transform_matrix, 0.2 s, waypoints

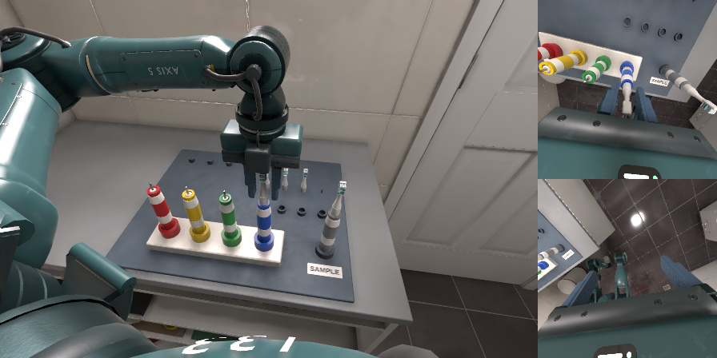R 395 -271 341, 0 0 -100, 0 -100 0, 110. L 360 191 189, 1 0 -100, 34 -94 0, 28. Base. Head 29 42. Camera 103 40 486, 65 36 -67, 48 -88 0
right matrix: 1.000 0.000 0.000 0.395 0.000 -1.000 0.000 -0.271 0.000 0.000 -1.000 0.341; gripper: 0.110
left matrix: 0.940 0.342 0.005 0.360 0.342 -0.940 0.002 0.191 0.006 0.000 -1.000 0.189; gripper: 0.028
base: 0.000 0.000 0.000
head: 0.500 0.736

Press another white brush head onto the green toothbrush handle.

left matrix: 0.938 0.345 0.002 0.374 0.345 -0.938 -0.003 0.187 0.001 0.004 -1.000 0.259
head: 0.483 0.735
